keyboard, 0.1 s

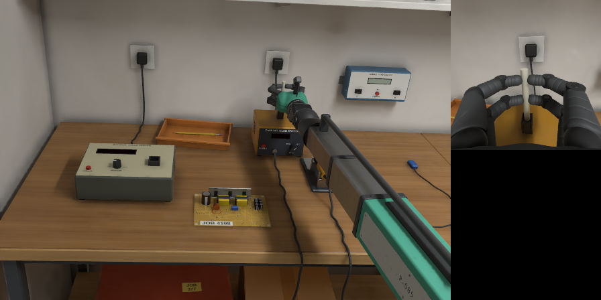R 218 550 1512, -17 0 98, 98 2 17, 6, tips 18 -12 130, 18 10 130, -18 11 130, -18 -11 130. Camera 756, 3 46 89, 100 -6 0

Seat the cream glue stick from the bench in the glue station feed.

> x6
